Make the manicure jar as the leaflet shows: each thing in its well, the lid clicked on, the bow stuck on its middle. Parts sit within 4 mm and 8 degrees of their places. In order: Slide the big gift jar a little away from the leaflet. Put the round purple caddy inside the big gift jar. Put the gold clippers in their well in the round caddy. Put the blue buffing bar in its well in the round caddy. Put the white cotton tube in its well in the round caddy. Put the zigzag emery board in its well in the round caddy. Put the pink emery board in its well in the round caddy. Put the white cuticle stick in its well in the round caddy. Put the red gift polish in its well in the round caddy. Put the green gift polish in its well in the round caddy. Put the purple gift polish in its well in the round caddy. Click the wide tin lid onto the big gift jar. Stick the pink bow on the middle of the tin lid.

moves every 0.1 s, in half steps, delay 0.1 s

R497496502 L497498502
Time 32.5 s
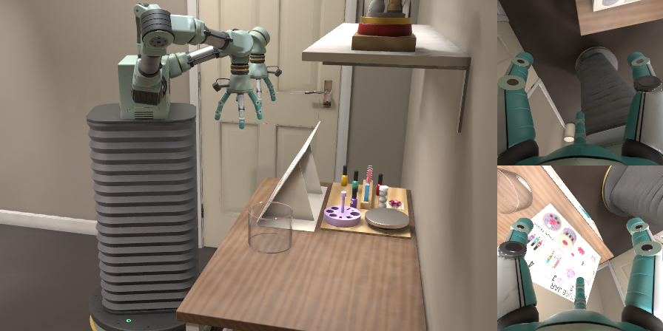C519 R492602680500600500490500599142t500418647i571541647m429541647e432528645 L507605774500600500510500401142t500582647i571459647m429459647e483555840

B500500498
B501500494
B503501487
R498498501 B505502480
B506502473
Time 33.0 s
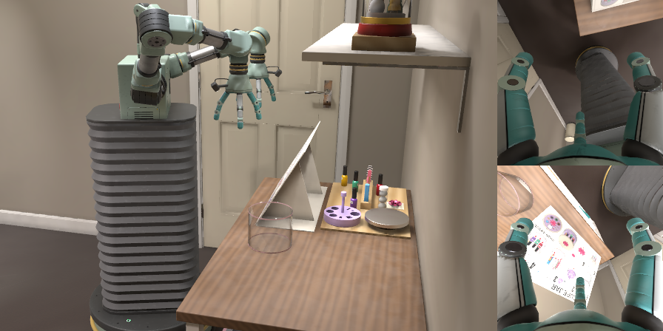C519 R490602678500600500492500600142t500418647i571541647m429541647e429527644 L507605771500600500508500400142t500582647i571459647m429459647e486555837

B507502467
B508502461
B509502455
B510503449
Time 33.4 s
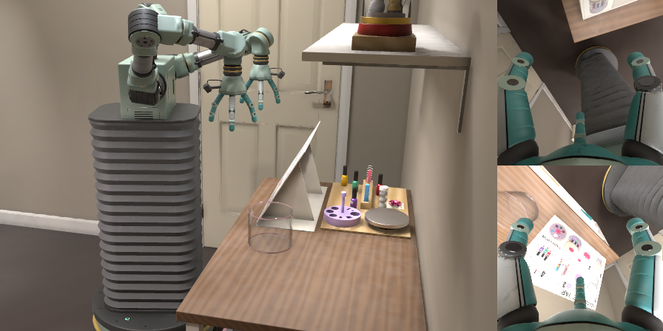C519 R484602670500600500502500600142t500418647i571541647m429541647e418528642 L510605761500600500498500400142t500582647i571459647m429459647e497555827

B512503443
B513503438
B514503434
B515504429
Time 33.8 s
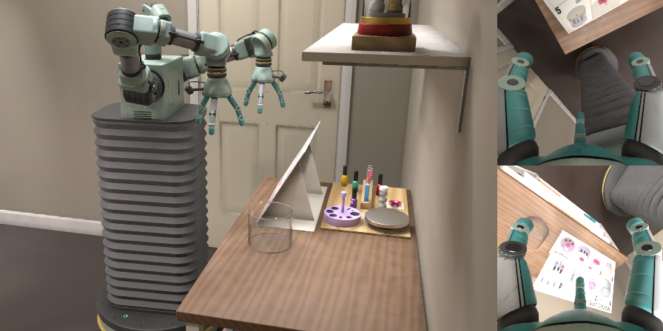C519 R471602657500600500519500598142t500418647i571541647m429541647e401528642 L513605743500600500481500402142t500582647i571459647m429459647e511555810

B516504425
B516504422
B517504420
B518504417
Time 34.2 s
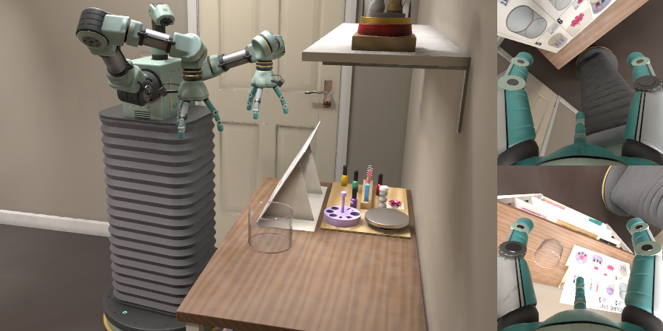C519 R452602645500600500540500591142t500418647i571541647m429541647e380528645 L511605719500600500460500409142t500582647i571459647m429459647e525555784

B518504414
B518504413
B518505413
B519505412
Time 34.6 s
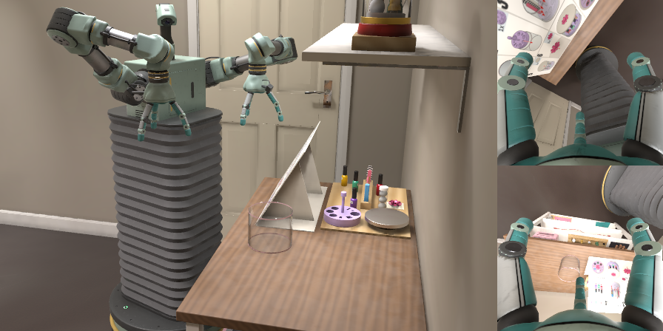C519 R427602636500600500562500578142t500418647i571541647m429541647e357528655 L503605693500600500438500421142t500582647i571459647m429459647e533555753

B519504412
B518504413
B518504414
B518504416
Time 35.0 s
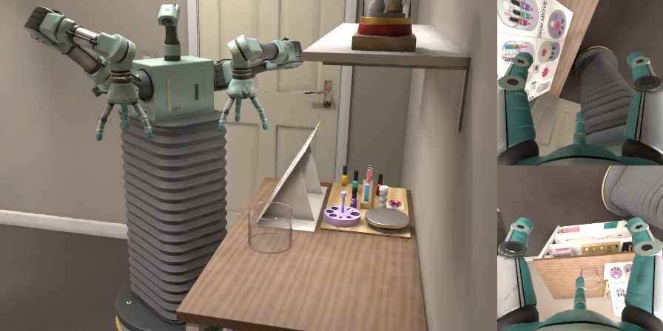C519 R401602634500600500580500560142t500418647i571541647m429541647e338528670 L489605670500600500420500440142t500582647i571459647m429459647e532555720

B517504418
B516504421
B516504424
B515504428
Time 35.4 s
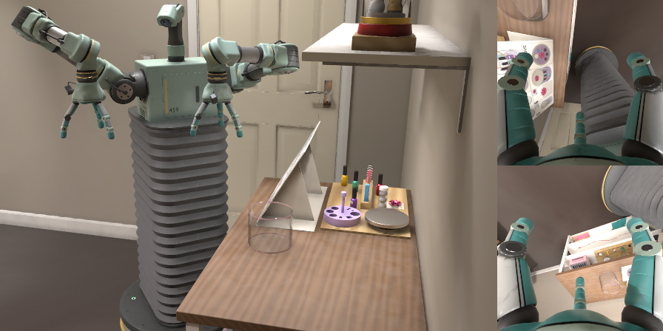C519 R376602639500600500592500540142t500418647i571541647m429541647e324528688 L470605652500600500408500460142t500582647i571459647m429459647e525555692

B514504432
B514503436
B513503441
B511503447
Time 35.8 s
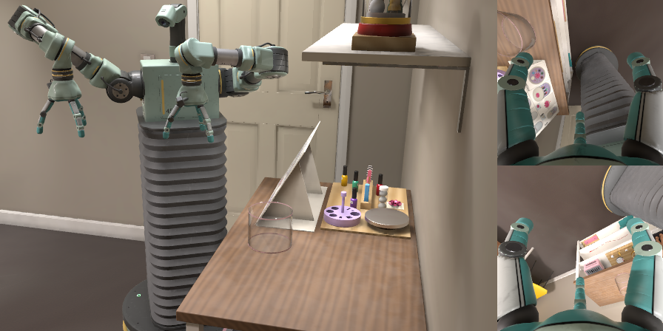C519 R358602646500600500598500521142t500418647i571541647m429541647e316528704 L453605642500600500402500479142t500582647i571459647m429459647e514555670

B510503453
B509502458
B507502464
B506502471
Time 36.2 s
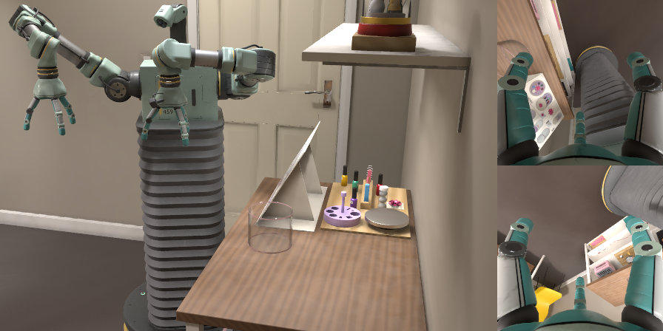C519 R346602654500600500600500507142t500418647i571541647m429541647e313528716 L439605636500600500400500493142t500582647i571459647m429459647e505555657

B505502477
B503501484
B502500491
hold
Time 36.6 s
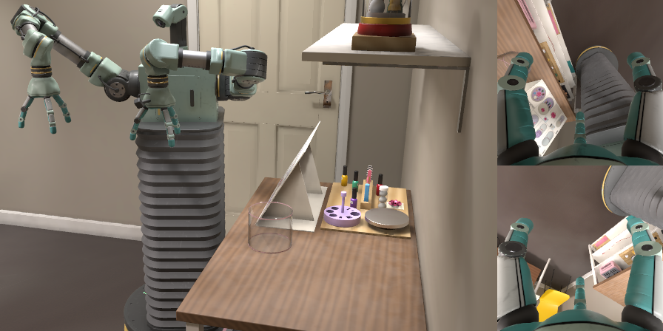C519 R341602657500600500600500501142t500418647i571541647m429541647e312528720 L433605634500600500400500499142t500582647i571459647m429459647e501555652

hold
hold
hold
E504500
E519501
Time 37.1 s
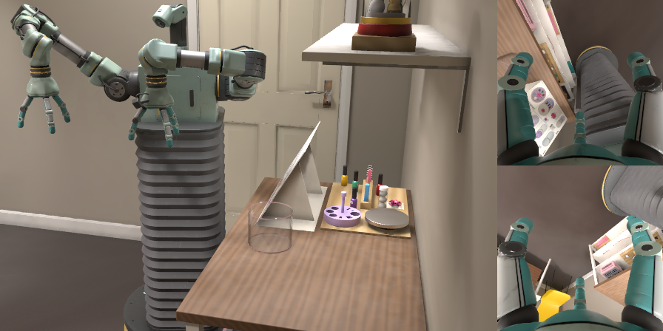C519 R341602658500600500600500501142t500418647i571541647m429541647e312528720 L433605634500600500400500499142t500582647i571459647m429459647e500555652

E545503
E576505
E607507
E632509
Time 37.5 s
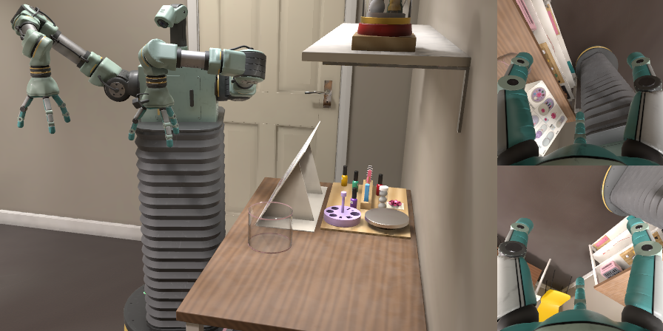C519 R341602658500600500600500501142t500418647i571541647m429541647e312528720 L433605634500600500400500499142t500582647i571459647m429459647e500555652

E652510
E663511
E667511
E661510
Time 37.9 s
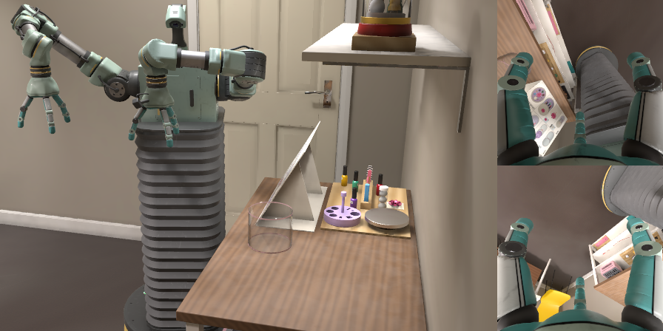C519 R341602658500600500600500501142t500418647i571541647m429541647e312528720 L433605634500600500400500499142t500582647i571459647m429459647e500555652

E647509
E626508
E598507
E565504
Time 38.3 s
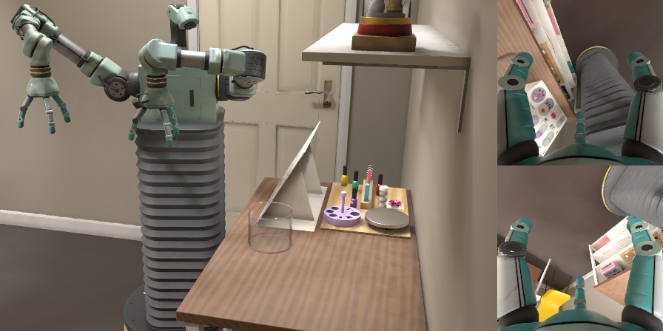C519 R341602658500600500600500501142t500418647i571541647m429541647e312528720 L433605634500600500400500499142t500582647i571459647m429459647e500555652

hold
hold
hold
hold
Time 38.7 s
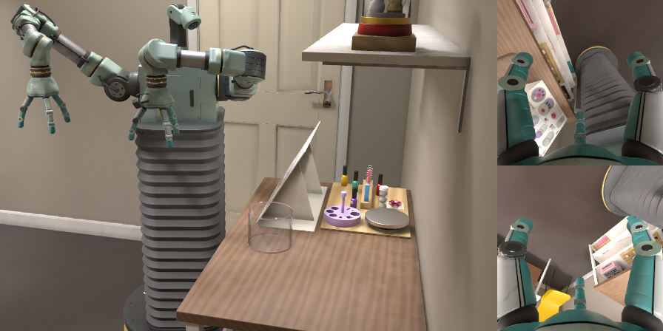C519 R341602658500600500600500501142t500418647i571541647m429541647e312528720 L433605634500600500400500499142t500582647i571459647m429459647e500555652

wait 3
L522506499
L545514493
L576526487
L597534481500498500500
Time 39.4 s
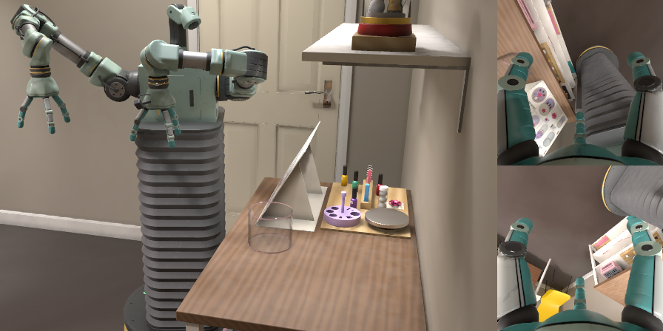C519 R340602658500600500600500501142t500418647i571541647m429541647e312528720 L437607633500600500400500499142t500582647i571459647m429459647e506557652

L613540479
L619542477500498500500
L621542477
L621542477500498500500
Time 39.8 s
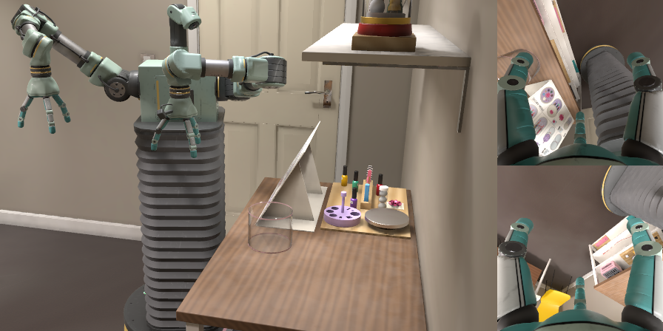C519 R341602658500600500600500501142t500418647i571541647m429541647e312528720 L455614629500600500400500498142t500582647i571459647m429459647e522561655

L621544477500498500500
L620544476
L620544476500498500500
L620544476
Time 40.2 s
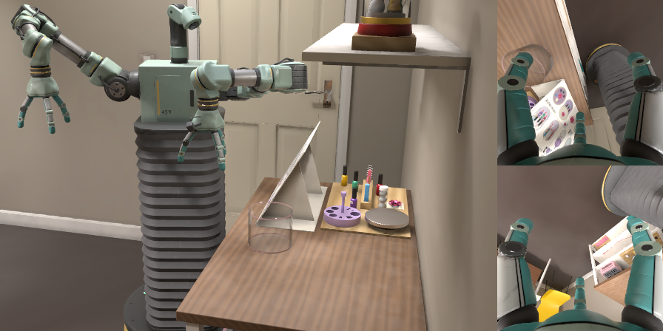C519 R341602658500600500600500501142t500418647i571541647m429541647e311528720 L475622625500600500400500497142t500582647i571459647m429459647e537566662

L621544477499496498500
L621544477e560534539
L621546477
L616548477500498500500
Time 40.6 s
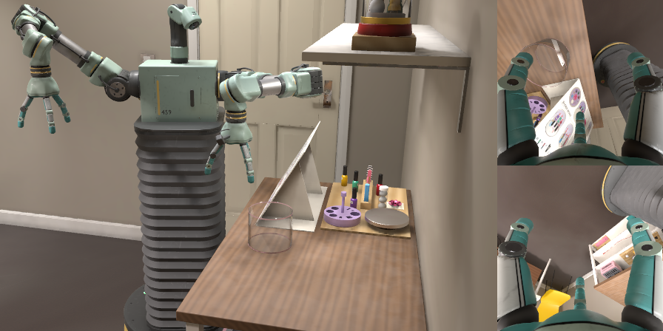C519 R341602658500600500600500501142t500418647i571541647m429541647e312528720 L495629620500600500400500495142t500582647i571459647m429459647e549571669

L605554480
L588560483
L561558488
L536550495
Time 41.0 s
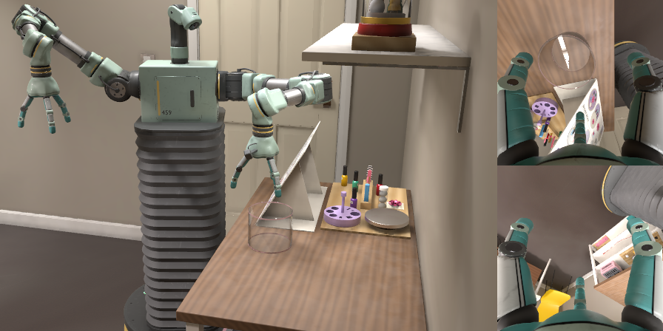C519 R341602658500600500600500501142t500418647i571541647m429541647e312528720 L513639617500600501400500494142t500582647i571459647m429459647e555577674

L514530499
L506514501
L501502502
hold
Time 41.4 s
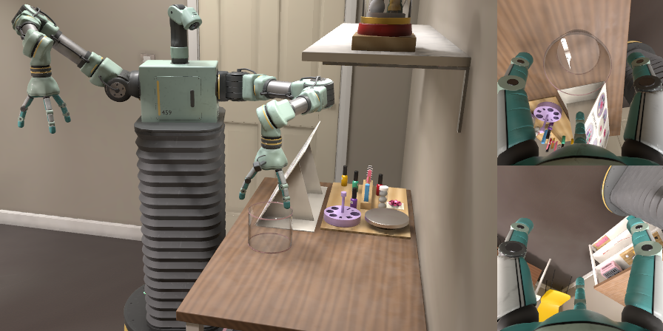C519 R341602657500600500600500501142t500418647i571541647m429541647e312528720 L516645616500600500400500495142t500582647i571459647m429459647e555579674

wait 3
L500496503
L498494504
hold
hold
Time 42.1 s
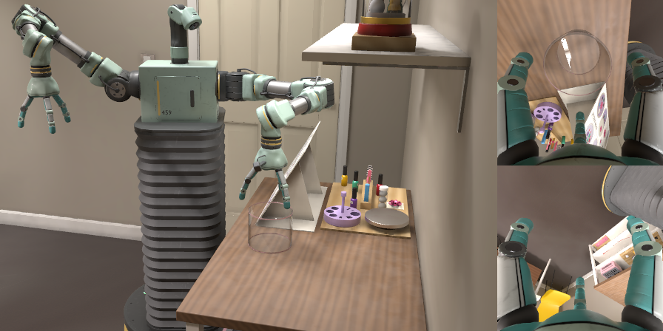C519 R341602658500600500600500501142t500418647i571541647m429541647e312528720 L515645616500600500400500495142t500582647i571459647m429459647e555579674

hold
L503512500
L505526496
L506542495
L505550496
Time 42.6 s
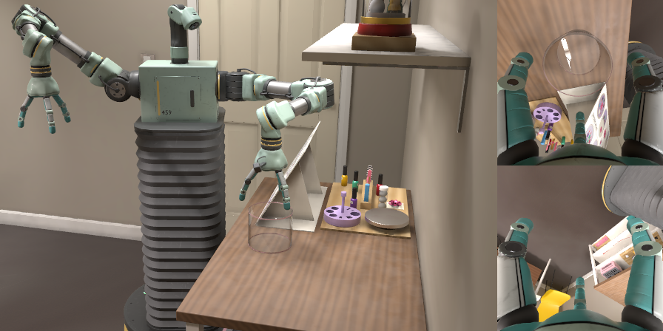C519 R341602658500600500600500501142t500418647i571541647m429541647e312528720 L516647616500600500400500495142t500582647i571459647m429459647e555581674

L503546500
L501538502
L500522503
hold
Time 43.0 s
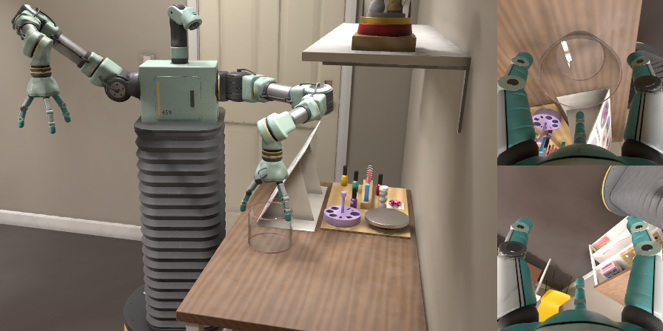C519 R341602657500600500600500501142t500418647i571541647m429541647e312528720 L516655615500600501400500494142t500582647i571459647m429459647e555585673

hold
hold
Lt500496500i496502500m504502500
Lt500488500i489506500m511506500
Lt500488500i490506500m510506500
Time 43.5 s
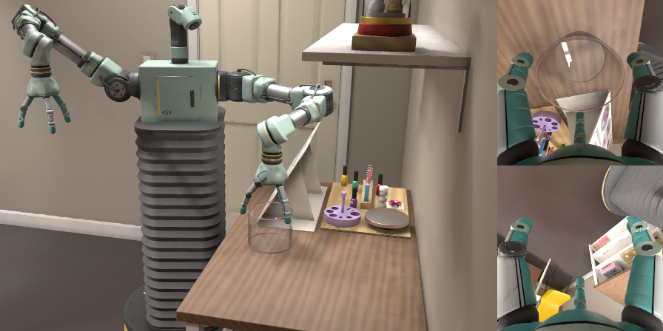C519 R341602658500600500600500501142t500418647i571541647m429541647e312528720 L516656615500600500400500495142t500579647i568460647m432460647e555585673

Lt500494501i498501501m502501501
L501496502t500494502i488507503m510506503
L501496502t500483504i474515504m524514504
Lt500475503i464521502m534519501
